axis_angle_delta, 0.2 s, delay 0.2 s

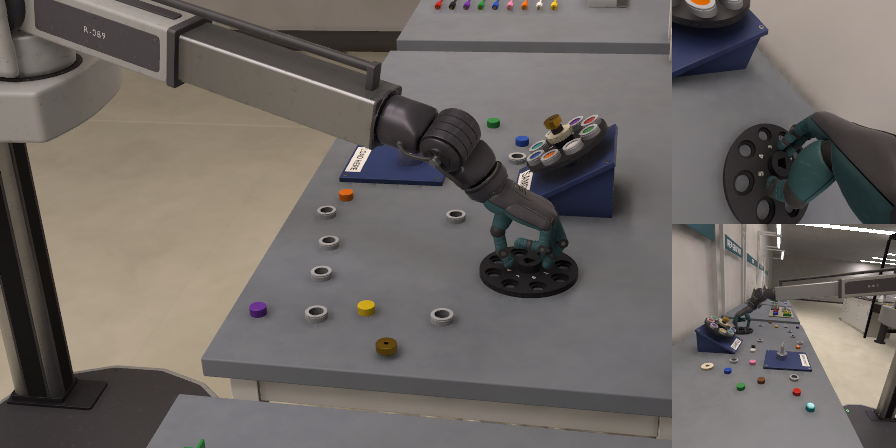R 902 -224 24, 0 0 -100, 98 18 0, 39, tips 15 20 122, 24 74 123, 6 74 123, -9 31 78, -18 32 70. Base. Camera 976 -1687 831, -21 87 -45, 98 21 -7

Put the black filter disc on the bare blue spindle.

position: 0.0 0.0 0.0; rotation: 0.14 -0.96 -0.24 0.1; gripper: 2.7; thumb: 0.0 0.7 0.0; index: 0.0 -0.4 0.0; middle: 0.0 -0.7 0.0; ring: 0.1 0.0 -0.1; little: 0.1 0.1 0.0
base: 0.0 0.0 0.0
